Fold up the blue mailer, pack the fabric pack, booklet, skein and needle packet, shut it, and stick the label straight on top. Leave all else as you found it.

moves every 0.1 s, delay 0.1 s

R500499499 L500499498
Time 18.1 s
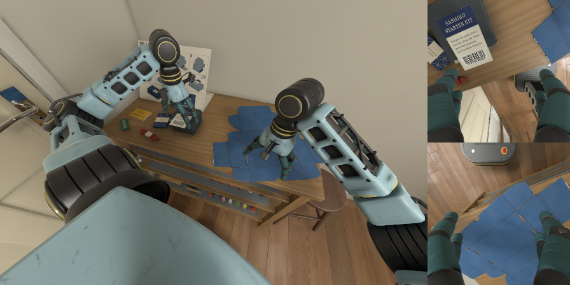C551 R539596310500600500423500564112t519434631i519566631m481566631r481434631e580571252 L466587354500600500576500435112t519566631i519434631m481434631r481566631e407564318 E540551

R500497499 L500497499
R500492498e499492500 L500491499e500492500
R500484498e500484500 L500484499e500483500
R500476498e500476500 L500475498e500476500
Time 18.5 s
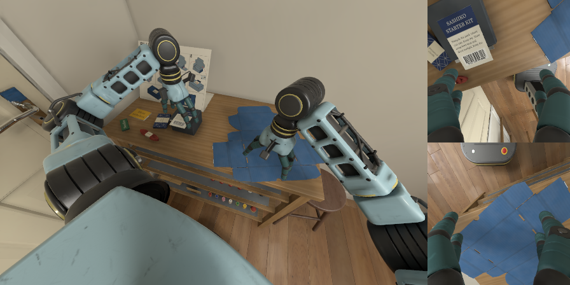C551 R539596310500600500423500564112t519434631i519566631m481566631r481434631e579571252 L466587354500600500576500435112t519566631i519434631m481434631r481566631e407564318 E540551

R500470498e499472501 L500469498e500470501
R500467499e499470502 L500466498e500468501
R500470499e499472501 L500470499e500470501
R500472499e499473501 L500472498e500472500
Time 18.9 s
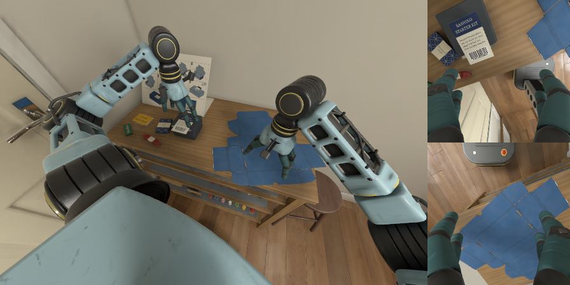C551 R539594310500600500424500564112t519434631i519566631m481566631r481434631e579570252 L466585354500600500576500435112t519566631i519434631m481434631r481566631e407563319 E540551

R500472499e499473500 L500473499e500473500
R500472498e500473500 L500473498e500473500
R500474498e500474500 L500474498e500474500
R501475498e500475500 L500475498e500474500
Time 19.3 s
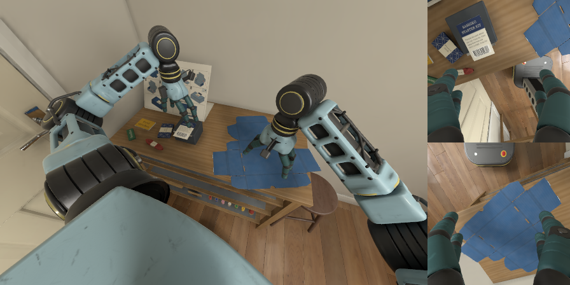C551 R539594310500600500424500564112t519434631i519566631m481566631r481434631e579570252 L466585354500600500576500435112t519566631i519434631m481434631r481566631e407563319 E540551

R501477499e500475500 L500476498e500475500
R500481499e500478499 L500481499e500479499
R500489498e500486499 L500488499e500487499
R500495498
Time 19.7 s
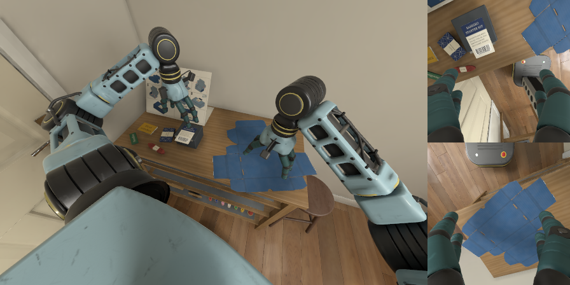C551 R539596310500600500424500564112t519434631i519566631m481566631r481434631e580570252 L466587354500600500576500435112t519566631i519434631m481434631r481566631e407564318 E540551

hold
hold
L500499498 B502499503
B508496513
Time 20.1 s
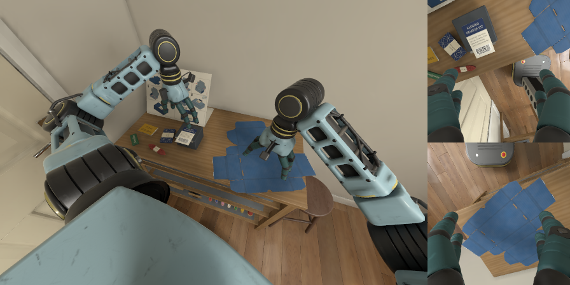C551 R539596310500600500424500564112t519434631i519566631m481566631r481434631e580571252 L466587354500600500576500435112t519566631i519434631m481434631r481566631e407564318 E540551

B517492529
B527487546
B535484559
B540482566
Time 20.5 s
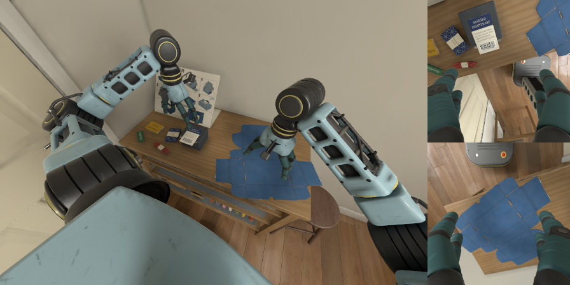C551 R540596310500600500424500564112t519434631i519566631m481566631r481434631e580571252 L467587354500600500576500435112t519566631i519434631m481434631r481566631e407564319 E540551

B541482569
L499499499 B539482566
B534484558
B527488545
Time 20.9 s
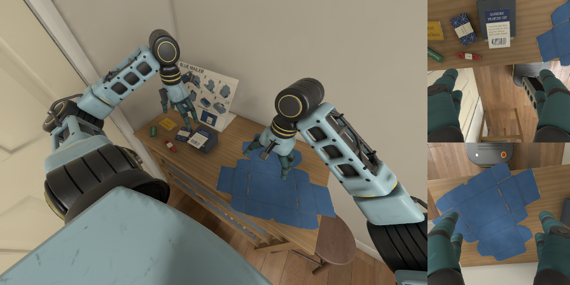C551 R539596310500600500424500564112t519434631i519566631m481566631r481434631e578570249 L466587354500600500576500436112t519566631i519434631m481434631r481566631e406564319 E540551

B517492529
hold
hold
B500500500
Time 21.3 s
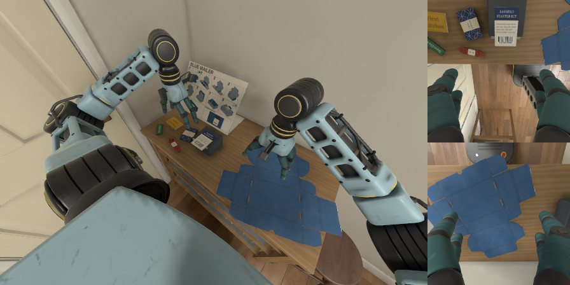C551 R539596309500600500424500564112t519434631i519566631m481566631r481434631e579570251 L466587353500600500576500436112t519566631i519434631m481434631r481566631e406565318 E540551

E490502
E465506
E431512
E400518
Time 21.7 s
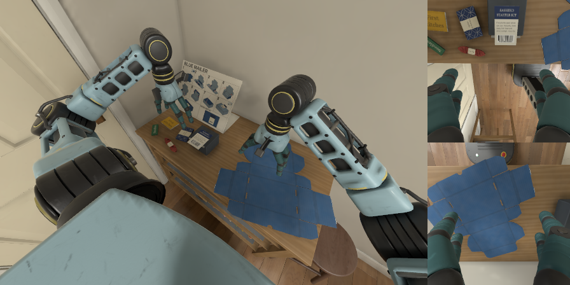C552 R533596313500600500419500559112t519434631i519566631m481566631r481434631e578570258 L458587351500600500581500441112t519566631i519434631m481434631r481566631e400564312 E536552

E382521
E384521
E405517
E440511
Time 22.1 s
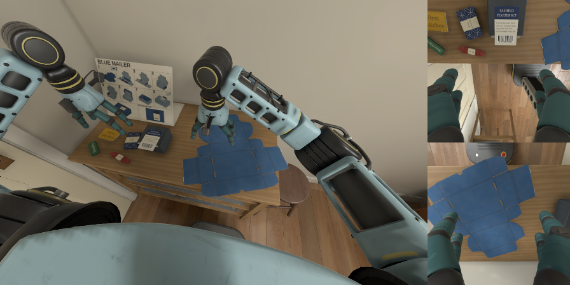C557 R488594321500600500401500511112t519434631i519566631m481566631r481434631e554569296 L403585317500600500599500489112t519566631i519434631m481434631r481566631e373562255 E506557

hold
hold
hold
hold
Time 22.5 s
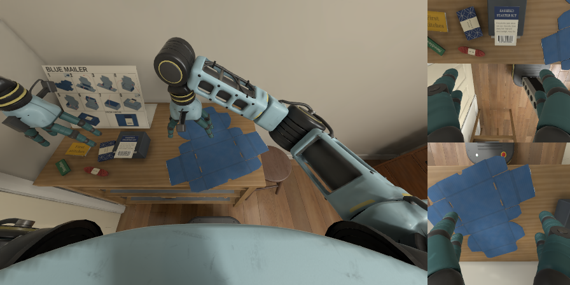C558 R479593320500600500400500500112t519434631i519566631m481566631r481434631e547568302 L395585307500600500600500500112t519566631i519434631m481434631r481566631e371562242 E500558

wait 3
Lt500505498i500495498m500495498r500505498
Lt500514493i500486493m500486493r500514493
Lt500523486i500477486m500477486r500523486
Lt500522484i500477484m500477484r500523484
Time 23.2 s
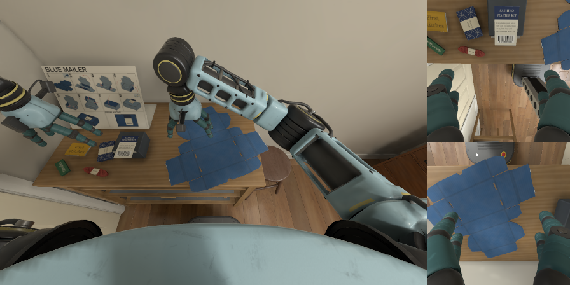C558 R479593320500600500400500500112t519434631i519566631m481566631r481434631e547568302 L395585307500600500600500500112t519575627i519426628m481426628r481574628e371562242 E500558

Lt500515488i500483487m500483487r500517487
Lt500507494
hold
Li500499499m500499499
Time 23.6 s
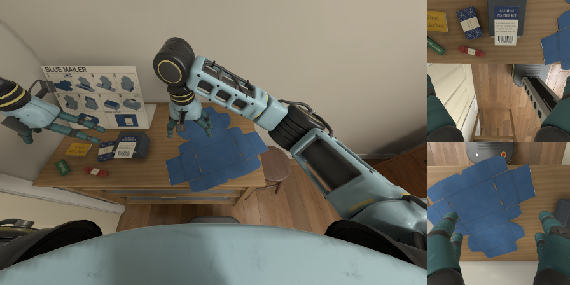C558 R479593320500600500400500500112t519434631i519566631m481566631r481434631e547568302 L395585307500600500600500500112t519595613i519406613m481406613r481594613e371562242 E500558

hold
Rt500495498i500505498m500505498r500495498
Rt500485493i500515493m500515493r500485493
Rt500477486i500523486m500523486r500477486
Rt500478484i500523484m500523484r500477484
Rt500486488i500516487m500516487r500484487
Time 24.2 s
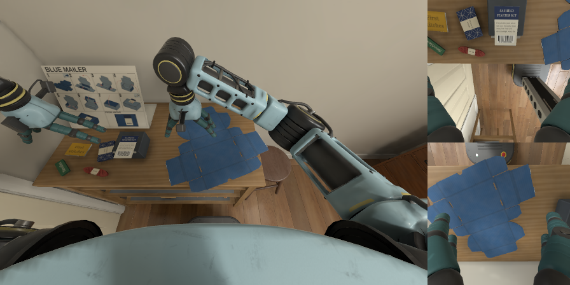C558 R479593320500600500400500500112t519416622i519582623m481582623r481418623e547568302 L395585307500600500600500500112t519595613i519406613m481406613r481595613e371562242 E500558

Rt500493494
hold
hold
R520512506500508500500t500502501i500499500m500499500r500501500e522499503
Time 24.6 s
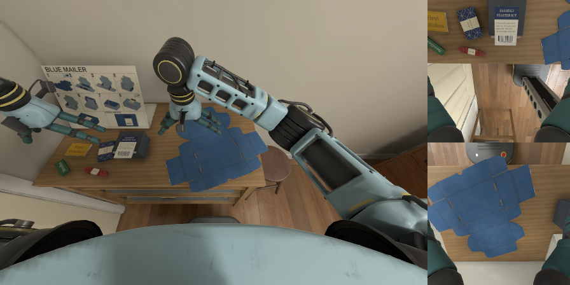C558 R479593320500600500400500500112t519405613i519592615m481592615r481408615e547568302 L395585307500600500600500500112t519595613i519406613m481406613r481595613e371562242 E500558

R538525514500517500500t500503503i500495504m500495504r500505504e544497504
R553534520500522500500t500505503i500496502m500496502r500504502e559493503
R557534521500523500500t500505503i500494503m500494503r500506503e559490499
R557534521500523500500e553497494
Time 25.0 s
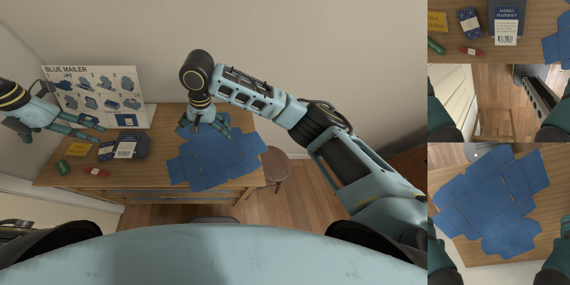C558 R494604326500600500403500523112t519412617i519586619m481586619r481414619e564567302 L395585307500600500600500500112t519595613i519406613m481406613r481595613e371562242 E500558

R555535520500524500500t500506503i500495503m500495503r500505503e546506489
R553536520500524500500t500506503i500497502m500497502r500503502
R553537520500525500500t500502502i500495503m500495503r500505503
R554538521500525500500t500506504i500487507m500487507r500513507
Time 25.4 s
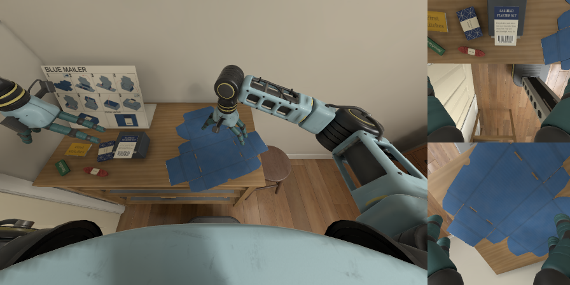C558 R510615333500600500412500547112t519418621i519581622m481581622r481419622e577568299 L394585307500600500600500500112t519595613i519406613m481406613r481595613e371562242 E500558

R555537521500524500500t500502501i500499500m500499500r500501500
R556536521500523499500i500503498m500503498r500497498
R556534521500523499500
R556533521501523499500
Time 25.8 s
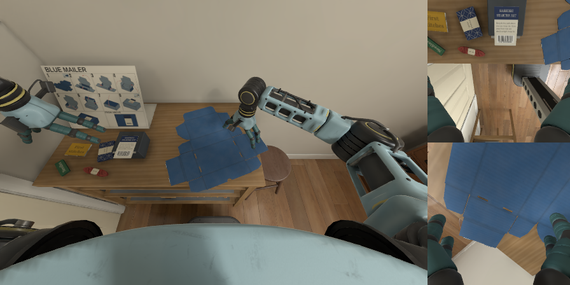C558 R532630342500600499432501573112t519421622i519579623m481579623r481421623e589574291 L394585307500600500600500500112t519595613i519406613m481406613r481595613e371562242 E500558

R556533521501523500500
R552537519501524500500
R545538516501524500500e505507493
R529528510501517500500
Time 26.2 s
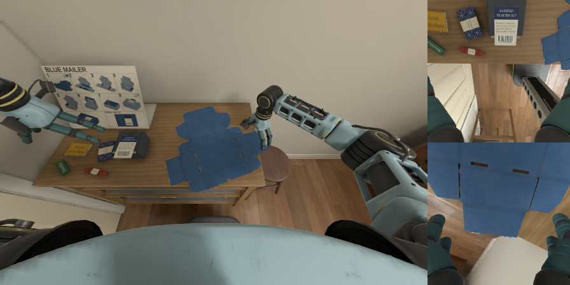C558 R550643349500600499456501590112t519420622i519580622m481580622r481420622e594577287 L394585307500600500600500500112t519595613i519406613m481406613r481595613e371562242 E500558

R514514504
hold
hold
hold
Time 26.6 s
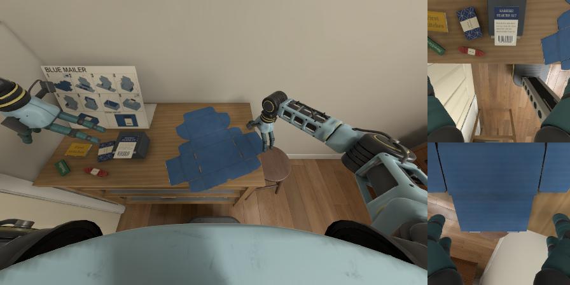C558 R553647350500600500463500593112t519420622i519580622m481580622r481420622e594577286 L394585307500600500600500500112t519595613i519406613m481406613r481595613e371562242 E500558

hold
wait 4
R501499499
L501501499500503500500
L502505499500507500500
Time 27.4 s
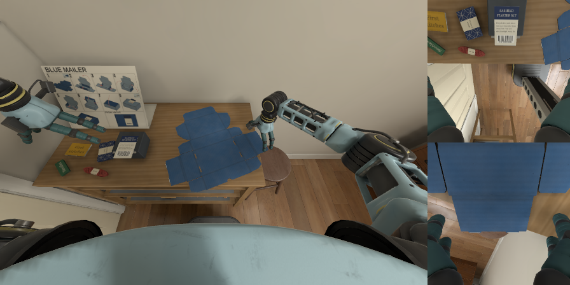C558 R553646350500600500463500593112t519420622i519580622m481580622r481420622e594577286 L394585307500600500600500499112t519595613i519406613m481406613r481595613e371562242 E500558

L503509500499513499500e501506501
L504513500499520499500e502509502
L505517501499526498500e503512503
L507520501499533498500e504514504
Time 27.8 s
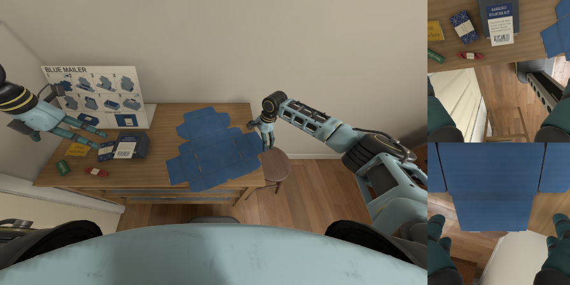C558 R553646350500600500463500593112t519420622i519580622m481580622r481420622e594577286 L395589308501600498597498477112t519595613i519406613m481406613r481595613e372565242 E500558

L510524502499539497500e505516505
L514527503499544496500e506518506
L518530503499550496500e508520508
L521531504500555495500e510522511
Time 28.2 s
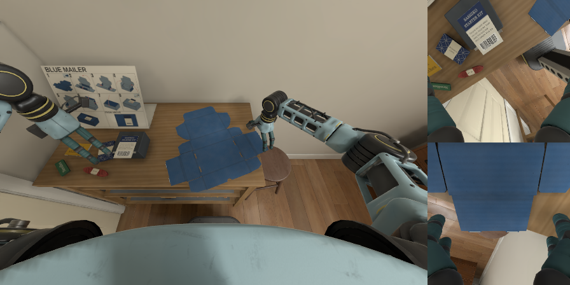C558 R553646350500600500463500593112t519420622i519580622m481580622r481420622e594577286 L399597309504600496578494438112t519595613i519406613m481406613r481595613e373570243 E500558

L525531505501560495500e511523512
L530532505501564494500e512524513
L534531506502567493500e514524515
L538530506503570493500e516524517
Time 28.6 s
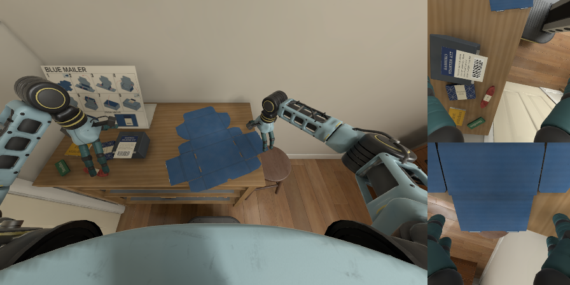C558 R553646350500600500463500593112t519420622i519580622m481580622r481420622e594577286 L409610311506599492504491400112t519595613i519406613m481406613r481595613e378580248 E500558

L541528506504573493500e518523518
L544526506504574494500e518521519
L546523505505575494500e520519520
L547520504505574494500e520517521
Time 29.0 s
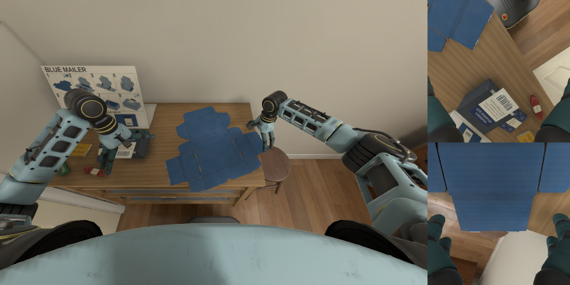C558 R553646350500600500463500593112t519420622i519580622m481580622r481420622e594577286 L424620313505599490423498436112t519595613i519406613m481406613r481595613e384587255 E500558

L547517503505572494500e520516520
L546515502506570495500e520513520
L544512502506567496500e520511519
L541509501506563497500e519509519
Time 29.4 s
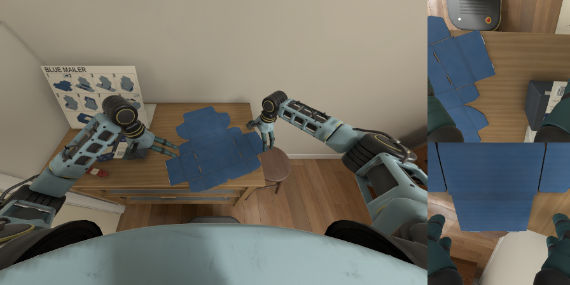C558 R553646350500600500463500593112t519420622i519580622m481580622r481420622e594577286 L439626314504600492400505508112t519595613i519406613m481406613r481595613e390591260 E500558

L538507500505558498500e518507518
L534506499505552499500e516506516
L530504498505545500500e514504513
L525503498504538500500e512503511
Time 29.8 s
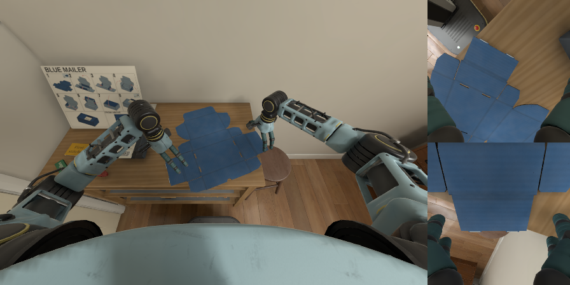C558 R553646350500600500463500593112t519420622i519580622m481580622r481420622e594577286 L453629315501600497434503575112t519595613i519406613m481406613r481595613e397594268 E500558

L520501498503531500500e510502509
L514501498502523500500
L509500498501514500500
L504500499501507500500
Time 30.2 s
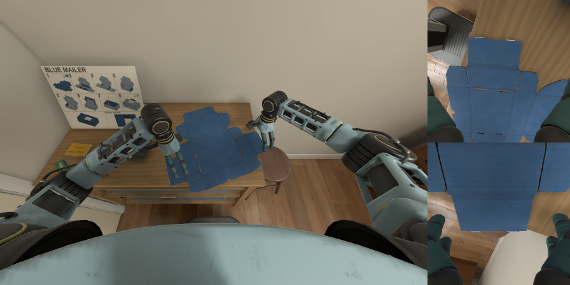C558 R553646350500600500463500593112t519420622i519580622m481580622r481420622e594577286 L459629314500600500462500592112t519595613i519406613m481406613r481595613e400595271 E500558

hold
L500500499
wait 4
L499499498
hold
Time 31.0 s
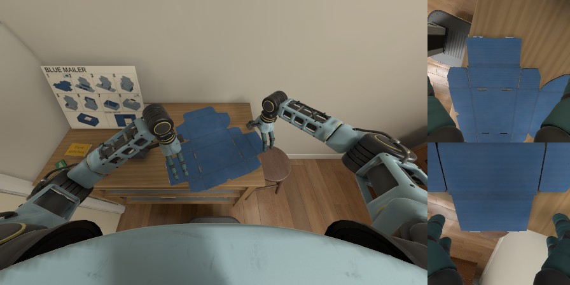C558 R553646350500600500463500593112t519420622i519580622m481580622r481420622e594577286 L459629314500600500464500593112t519595613i519406613m481406613r481595613e400595271 E500558

hold
hold
L500511499t500496503i500504503m500504503r500496503e498498500
L500522499t500497502e495497499
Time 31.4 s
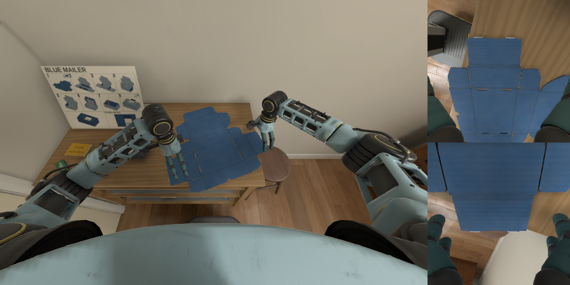C558 R553646350500600500463500593112t519420622i519580622m481580622r481420622e594577286 L459630314500600500464500593112t519594613i519407614m481407614r481594613e400595271 E500558

L500530499t500492507i500513510m500513510r500487510e495499496
L500532499t500494503i500510506m500510506r500490506
L500532499t500495503i500505503m500505503r500495503
L500530498t500497501i500502500m500502500r500497500
